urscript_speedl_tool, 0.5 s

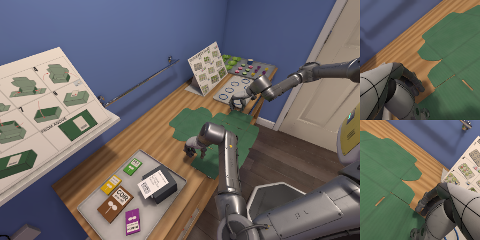R 332 706 814, 6 100 -5, -80 8 60, 35, tips 14 25 134, 25 77 135, 6 76 136, -11 78 131. L 53 705 477, 15 98 -11, 78 -19 -59, 36, tips 14 -25 134, 25 -77 135, 6 -77 135, -11 -78 131. Base. Camera 762, -4 69 72, 100 5 0

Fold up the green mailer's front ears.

speedl(in_tool([0.014, -0.142, 0.007, -0.88, 0.00, 0.02]), a=5) # right
rq_move(190) # right
set_thumb([0.001, 0.000, 0.001]) # right
set_index([-0.001, 0.001, 0.000]) # right
set_middle([0.000, 0.002, 0.000]) # right
set_ring([0.000, -0.002, 0.000]) # right
speedl(in_tool([0.025, 0.167, 0.026, 0.98, -0.02, -0.05]), a=5) # left
rq_move(227) # left
set_thumb([0.002, -0.035, -0.010]) # left
set_index([-0.002, 0.020, -0.004]) # left
set_middle([0.000, 0.010, -0.003]) # left
set_ring([0.000, 0.002, 0.000]) # left
set_base([0.000, 0.000, 0.000])
